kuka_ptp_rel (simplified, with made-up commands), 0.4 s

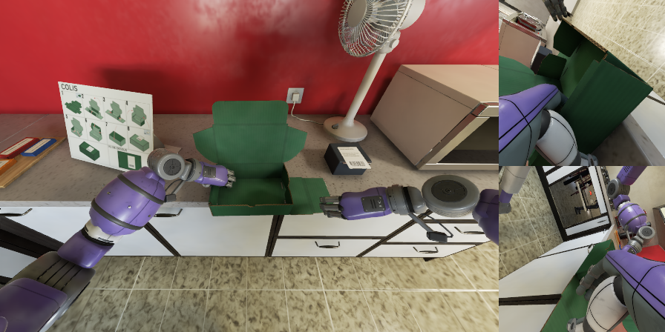R joints 50 87 -60 119 123 -32 -113, 379 -247 954, 55 15 -82, -21 98 4, 35, tips 15 22 124, 21 72 126, 4 72 125, -13 73 121. L joints 43 33 -31 104 58 -67 -63, 495 107 911, 43 4 -90, -5 100 2, 41, tips 15 -18 125, 21 -74 125, 4 -75 125, -13 -76 121. Torso joints 492. Base. Head 0 46. Camera 130 0 1386, 69 0 -72, 0 -100 0

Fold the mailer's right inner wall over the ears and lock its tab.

R: PTP_REL {A1 -10.85, A2 -0.15, A3 -4.33, A4 -8.98, A5 32.54, A6 3.52, A7 -48.91}
R: GRIP(34.9)
L: PTP_REL {A1 -0.03, A2 0.04, A3 0.02, A4 0.07, A5 0.01, A6 0.00, A7 0.01}
L: GRIP(45.9)
L: SET_index({index_x 0.5, index_y -1.0, index_z -0.1})
